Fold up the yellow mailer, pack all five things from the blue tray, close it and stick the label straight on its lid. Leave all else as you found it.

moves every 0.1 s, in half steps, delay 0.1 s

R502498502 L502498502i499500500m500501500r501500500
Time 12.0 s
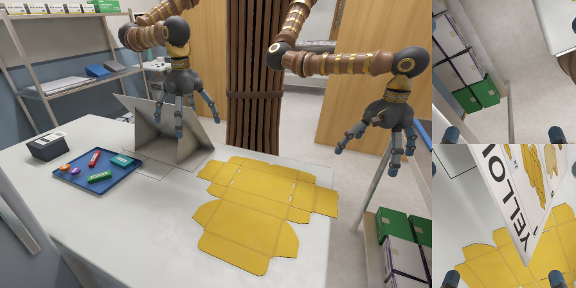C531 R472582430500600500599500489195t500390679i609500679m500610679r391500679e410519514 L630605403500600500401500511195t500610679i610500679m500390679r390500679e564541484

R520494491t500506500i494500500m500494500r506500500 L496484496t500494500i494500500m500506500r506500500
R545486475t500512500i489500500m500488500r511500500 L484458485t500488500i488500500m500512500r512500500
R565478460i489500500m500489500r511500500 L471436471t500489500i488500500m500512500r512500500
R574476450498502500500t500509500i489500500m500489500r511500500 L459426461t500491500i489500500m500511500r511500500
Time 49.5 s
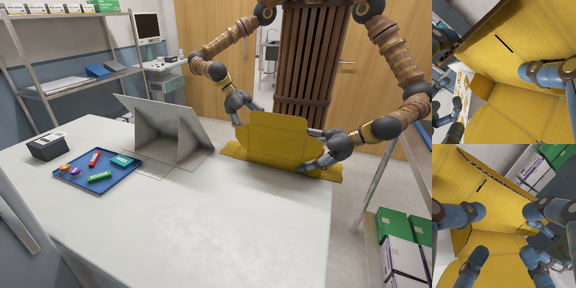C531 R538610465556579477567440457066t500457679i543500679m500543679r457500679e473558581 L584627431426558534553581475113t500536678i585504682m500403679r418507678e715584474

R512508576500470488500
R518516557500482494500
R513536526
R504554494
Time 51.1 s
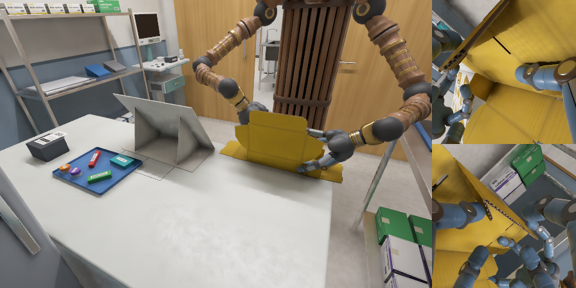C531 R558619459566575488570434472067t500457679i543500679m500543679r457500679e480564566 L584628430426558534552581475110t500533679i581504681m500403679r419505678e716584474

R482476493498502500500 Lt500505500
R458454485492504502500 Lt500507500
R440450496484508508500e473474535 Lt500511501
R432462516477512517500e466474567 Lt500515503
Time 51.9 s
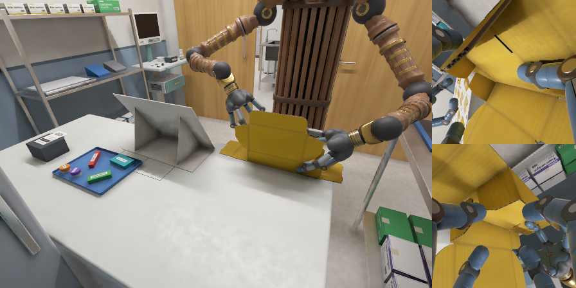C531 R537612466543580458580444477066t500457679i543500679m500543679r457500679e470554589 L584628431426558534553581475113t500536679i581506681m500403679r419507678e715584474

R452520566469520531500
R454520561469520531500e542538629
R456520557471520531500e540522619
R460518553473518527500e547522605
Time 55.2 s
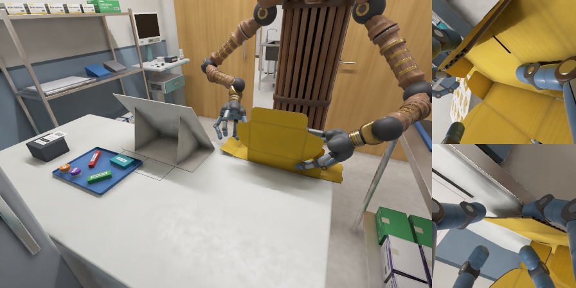C531 R512627476481565426591484462066t500457679i543500679m500543679r457500679e487575624 L584628430427558535553581475110t500533679i582505681m500403679r422494679e715584474

R531430477504500496500i499500500e497510454
R539436471504498496500e498516442
R547444467504498496500i498501500e498514430
R553450464502500494500e502514424
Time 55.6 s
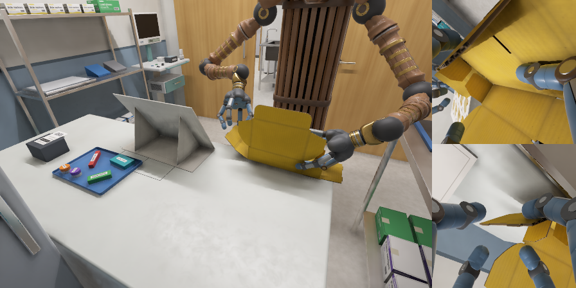C531 R518610471483567428591483462066t500457679i544498679m500543679r457500679e485575614 L584628431426558535552581475111t500534679i583505681m500403679r422493679e715584474

R559460462500502490500i498502499
R559472462498504484500i498503499
R549488466491504468500
R535504473486506450500
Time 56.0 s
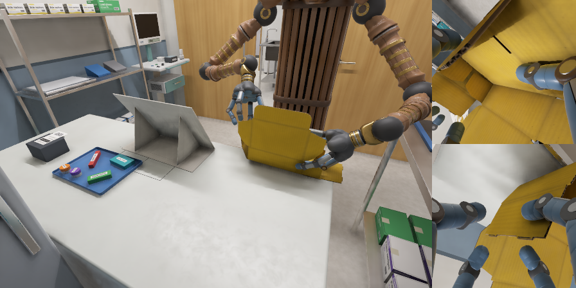C531 R530601463487569428589476461066t500457679i543499679m500543679r457500679e487579599 L584628430426558535553581475111t500534679i582505681m500403679r422493679e715584474

R521516479492506440500i499502500 Lt500502500r497509500
R511522482502504436500 Lr495513499
R505526482514502438500 Lt500504499r493513498
R505528482522504441500i502502501 Lt500506500r497513498
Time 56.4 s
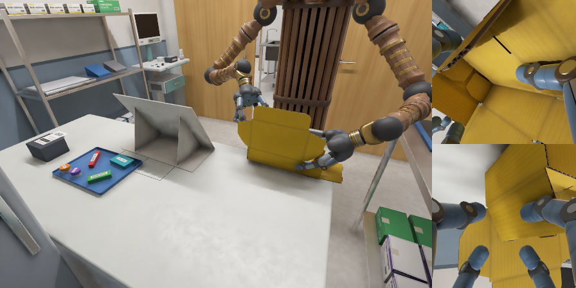C531 R536604458512566426569441459066t500457679i540499678m500543679r457500679e494586604 L584628431426558535552581475110t500532678i581504681m500403679r418499679e715584474

R506530484530504445500i504503501 Lt500510501r505506499
R506530486538504449500i505502502 Lt500513503r513499501
R504532490545506457500i506502502
R502536494551508464500i507502503
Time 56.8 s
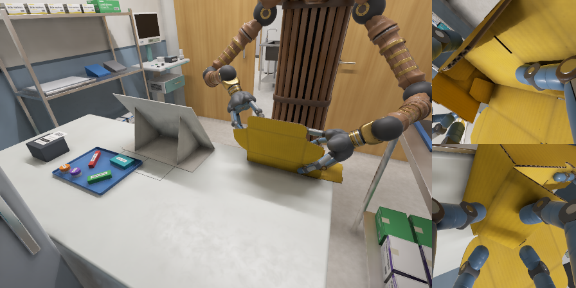C531 R538610455539570441539429442066t500457679i538500677m500543679r457500679e491584596 L584628431427559535553581474111t500533678i581505681m500403679r413509677e715584474

R500540496555510470500i508500503 Lt500500501r507489502
R500538498555510480500 Lr510487502
R508528498546508511500i506497502e469442409 Lr513487502
R516518494537504541500i504496501 Lt500506502r515487501
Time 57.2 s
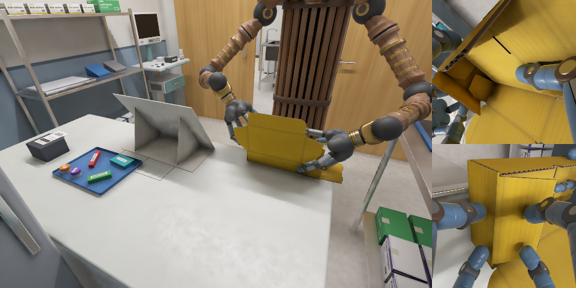C531 R538619455553578467519451415066t500457679i543504679m500543679r457500679e487578580 L585628430427559534553581475109t500531678i582503681m500403679r417502679e716584474

R520518493532500557500i501496500 Lt500511502r517488499
R518526493530498559500i497498499 Lt500515502r517490499
R512534496528498557500e514436379
R508536498524500549500i497500499m498499500e521436391 Lt500504500r496510499
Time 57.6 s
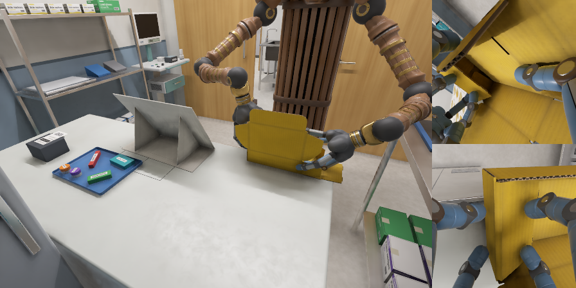C531 R540623454528595486528479406066t500457679i546500680m501543679r457500679e483563557 L585628430426558534553581476108t500531678i582503681m500403679r421495680e716584474

R504522498513500530500i497500499e514456432 Lt500505501r490513498
Re505482474 Lt500506501r486513497
Lt500509502r490511497
R498500502i498500499 Lt500512503r500500501
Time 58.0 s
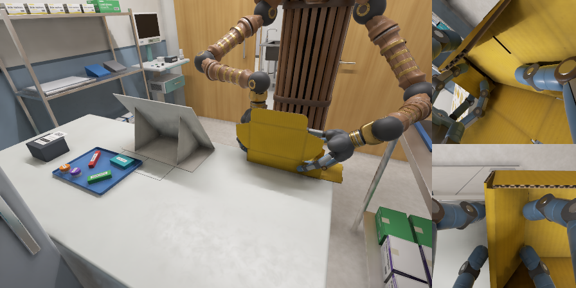C531 R540629454500600500531500405066t500457679i544500679m500543679r457500679e485554543 L584628431427559534553581474109t500532678i581504681m500403679r417504678e716584474

Rt500502501i499500500r503500500 Lt500514504r506495502
Rt500508500m500499500r508500500
R498500502t500512500r512500500
Rt500513500i500499500r512500500
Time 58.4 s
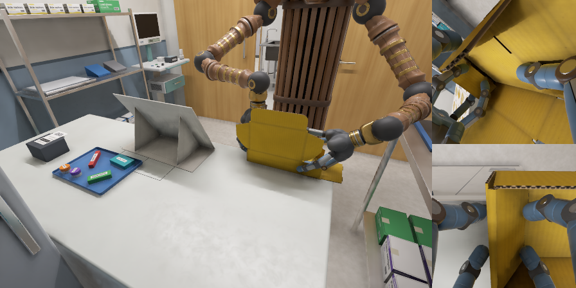C531 R540629454500600500531500405065t500458679i543501679m500543679r458500679e485554543 L584628431427558534552581474111t500534679i581504681m500403679r416503678e716584474

R496498502t500512500r513500500
R496498502t500512500r513500500
R498498502t500501499i497499499m499497499r502500499
R498500502t500510493i479499492m499479492r515500490 L500512500
